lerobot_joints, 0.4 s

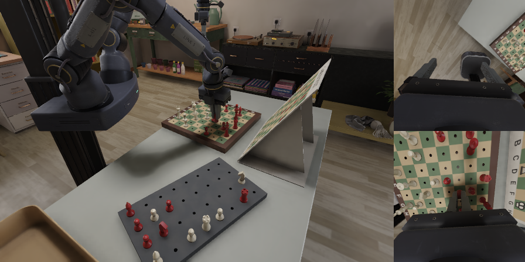R joints 7 48 11 90 -31 41 -31, 546 -165 77, 10 15 -98, 80 -59 0, 8. L joints 1 24 -3 79 -19 77 0, 504 309 289, 0 0 -100, 0 -100 0, 110. Torso joints 506. Base. Camera 492 -877 468, -3 84 -55, 100 2 -2
{"right_j1.pos": 7.2, "right_j2.pos": 48.1, "right_j3.pos": 11.3, "right_j4.pos": 89.7, "right_j5.pos": -31.4, "right_j6.pos": 40.9, "right_j7.pos": -30.9, "right_grip.pos": 7, "left_j1.pos": 1.4, "left_j2.pos": 24.1, "left_j3.pos": -3.0, "left_j4.pos": 78.7, "left_j5.pos": -19.3, "left_j6.pos": 76.5, "left_j7.pos": 0.3, "left_grip.pos": 100, "t1.pos": 506.0, "forward.pos": 0.0, "left.pos": 0.0, "turn_left.pos": 0.0}

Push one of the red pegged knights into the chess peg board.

{"right_j1.pos": 7.3, "right_j2.pos": 48.6, "right_j3.pos": 11.1, "right_j4.pos": 89.6, "right_j5.pos": -31.6, "right_j6.pos": 40.4, "right_j7.pos": -30.8, "right_grip.pos": 0, "left_j1.pos": 1.4, "left_j2.pos": 24.1, "left_j3.pos": -3.0, "left_j4.pos": 78.6, "left_j5.pos": -19.3, "left_j6.pos": 76.6, "left_j7.pos": 0.3, "left_grip.pos": 100, "t1.pos": 506.0, "forward.pos": -0.1, "left.pos": 0.0, "turn_left.pos": 0.0}
